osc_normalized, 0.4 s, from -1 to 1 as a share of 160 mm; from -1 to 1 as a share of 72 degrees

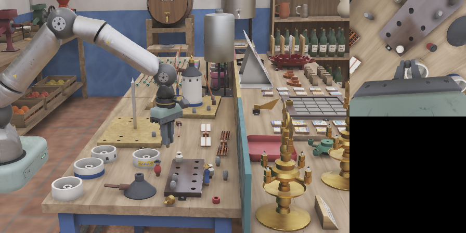R 615 34 95, 1 0 -100, -59 -81 0, 16. Base. Camera 794 -1416 647, -10 95 -31, 99 10 -3

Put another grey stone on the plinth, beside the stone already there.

[-0.360, 0.473, 0.059, -0.002, 0.003, 0.099, 0.99, 0.000, 0.000, 0.000]
